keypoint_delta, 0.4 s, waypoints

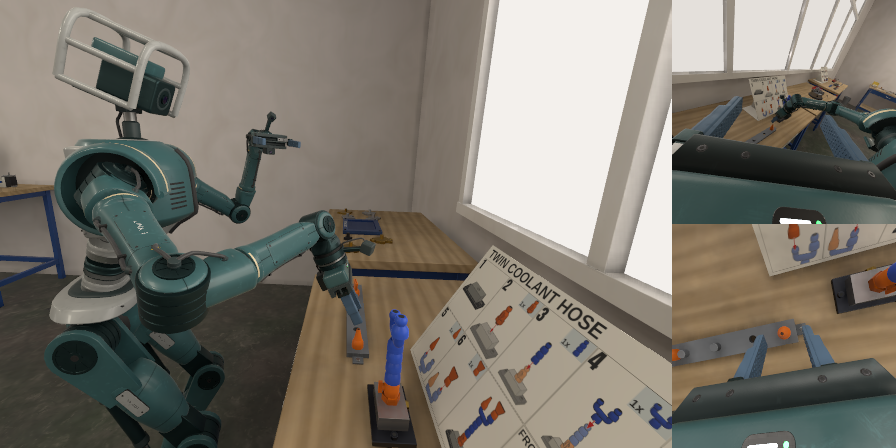R 55 350 623, 43 90 -1, -3 0 -100, 50. L -177 -6 1035, 56 7 -83, -83 -4 -56, 110. Base. Camera 455, 1 24 97, 100 -3 0

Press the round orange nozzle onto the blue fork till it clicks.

R498517507499501499499501499 L500500500
